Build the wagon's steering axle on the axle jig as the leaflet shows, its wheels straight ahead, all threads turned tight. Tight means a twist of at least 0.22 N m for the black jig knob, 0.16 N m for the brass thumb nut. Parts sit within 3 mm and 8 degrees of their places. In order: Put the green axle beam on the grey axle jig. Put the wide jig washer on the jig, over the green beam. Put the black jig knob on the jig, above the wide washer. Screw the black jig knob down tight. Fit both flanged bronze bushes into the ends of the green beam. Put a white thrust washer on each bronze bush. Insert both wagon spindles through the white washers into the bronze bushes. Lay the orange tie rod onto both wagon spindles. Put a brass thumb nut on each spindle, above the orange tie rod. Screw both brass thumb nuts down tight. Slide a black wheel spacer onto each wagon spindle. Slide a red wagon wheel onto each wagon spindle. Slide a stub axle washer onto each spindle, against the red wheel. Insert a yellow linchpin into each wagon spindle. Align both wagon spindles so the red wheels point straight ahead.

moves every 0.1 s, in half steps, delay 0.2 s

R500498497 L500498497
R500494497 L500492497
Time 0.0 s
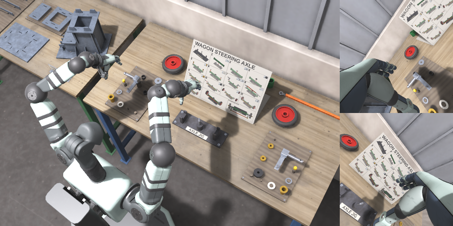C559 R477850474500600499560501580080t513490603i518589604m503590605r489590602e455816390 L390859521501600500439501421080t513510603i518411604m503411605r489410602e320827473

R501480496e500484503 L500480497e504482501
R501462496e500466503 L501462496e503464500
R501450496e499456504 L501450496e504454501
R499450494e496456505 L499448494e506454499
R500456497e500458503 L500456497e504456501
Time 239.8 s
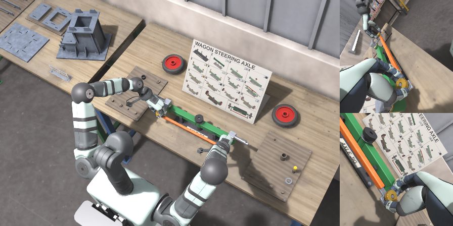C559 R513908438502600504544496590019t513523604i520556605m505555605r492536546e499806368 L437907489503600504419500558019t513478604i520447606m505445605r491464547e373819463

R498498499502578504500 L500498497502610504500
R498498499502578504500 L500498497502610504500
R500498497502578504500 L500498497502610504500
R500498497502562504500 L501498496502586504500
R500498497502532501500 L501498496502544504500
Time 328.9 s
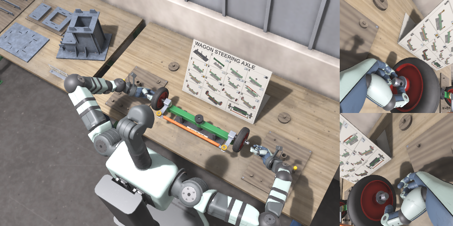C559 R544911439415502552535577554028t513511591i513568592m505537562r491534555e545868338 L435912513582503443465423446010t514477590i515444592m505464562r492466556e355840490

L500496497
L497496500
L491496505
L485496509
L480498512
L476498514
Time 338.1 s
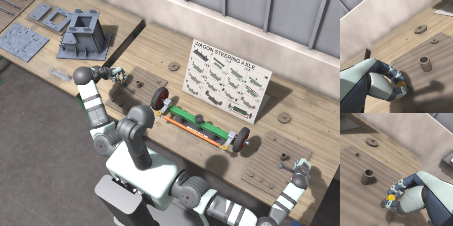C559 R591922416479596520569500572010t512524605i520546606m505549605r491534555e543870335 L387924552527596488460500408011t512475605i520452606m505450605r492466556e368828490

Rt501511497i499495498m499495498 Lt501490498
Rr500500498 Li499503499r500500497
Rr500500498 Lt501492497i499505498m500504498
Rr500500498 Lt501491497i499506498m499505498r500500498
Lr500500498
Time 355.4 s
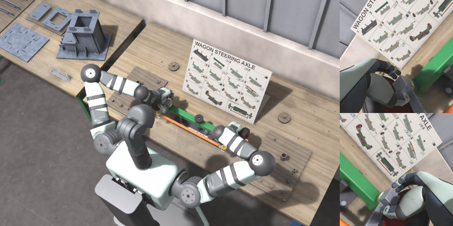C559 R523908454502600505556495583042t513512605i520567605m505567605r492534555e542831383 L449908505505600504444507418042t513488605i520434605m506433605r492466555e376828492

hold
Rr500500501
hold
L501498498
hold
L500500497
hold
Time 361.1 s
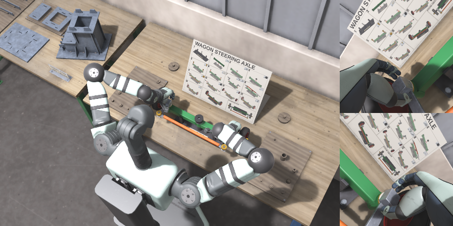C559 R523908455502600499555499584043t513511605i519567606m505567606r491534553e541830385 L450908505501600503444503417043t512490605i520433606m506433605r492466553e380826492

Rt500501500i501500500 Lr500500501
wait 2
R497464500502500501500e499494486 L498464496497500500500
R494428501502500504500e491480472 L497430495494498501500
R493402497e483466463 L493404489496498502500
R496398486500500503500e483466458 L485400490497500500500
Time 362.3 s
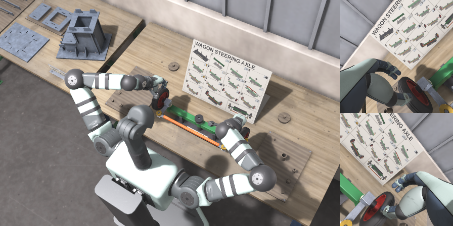C559 R527882448494600504555500584043t513512605i520567606m506567606r491534555e540826368 L440882506507600496445501417042t512489605i520433606m506433605r492466555e362822483

R570506433513500519500 L415504542487500481500e419618491
R558504444510502516500 L429502533490500484500e448598491
R544504458507502511500 L446502526493500489500e469570493
R523502478503500505500 L469500513497500495500e487532494
hold
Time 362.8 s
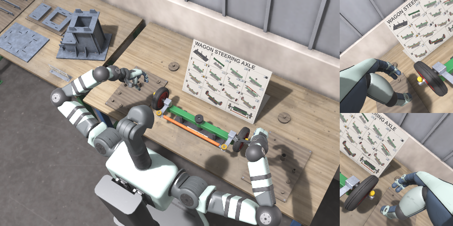C559 R545883432477596516555500583043t513512605i520567606m506567606r491534555e545852342 L420883515523596485444500417042t512489605i520433606m506433605r492466555e337850480

hold
hold
hold
hold
hold
hold
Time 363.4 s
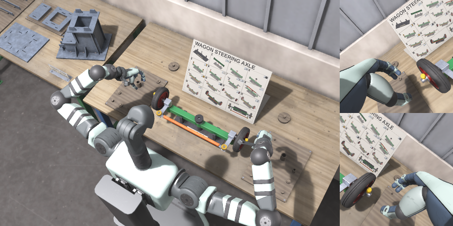C559 R547883431476596516555500583043t513512605i520567606m506567606r491534555e544855340 L417883516524596484444500417042t512489605i520433606m506433605r492466555e335854479

R500498497
hold
hold
R497498497
hold
R498498499
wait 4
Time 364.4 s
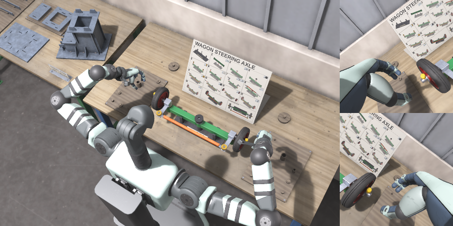C559 R547883430476596516555500583043t513512605i520567606m506567606r491534555e544855340 L417883516524596484444500417042t512489605i520433606m506433605r492466555e335854479

hold
hold
hold
hold
hold
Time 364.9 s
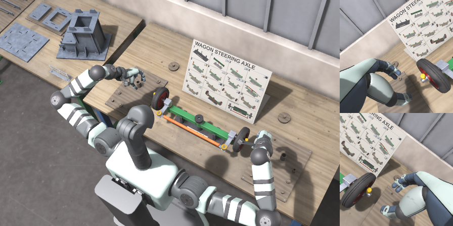C559 R547883430476596516555500583043t513512605i520567606m506567606r491534555e544855340 L417883516524596484444500417042t512489605i520433606m506433605r492466555e335854479

done
